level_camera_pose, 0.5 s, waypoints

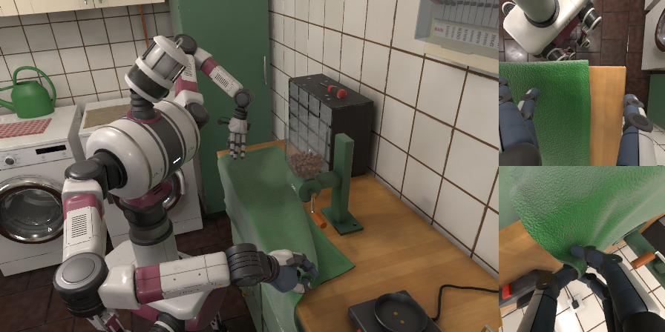R 104 700 675, 63 63 46, -20 -44 88, 0, tips 0 -4 145, 23 -6 143, 0 13 149, -23 -6 143. L -118 725 1447, -30 94 -14, -24 7 97, 126, tips 0 76 145, 23 -103 129, 0 -74 147, -23 -102 129. Camera 1640, -3 49 87, 100 6 0
R526675419563563546480456588000t500500500i500500500m500500500r500500500 L470681612470594486476507597126t500500500i500500500m500500500r500500500

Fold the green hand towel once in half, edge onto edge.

Rt500514492m500485494 L469682611468594485474507596113t500488500m500512500
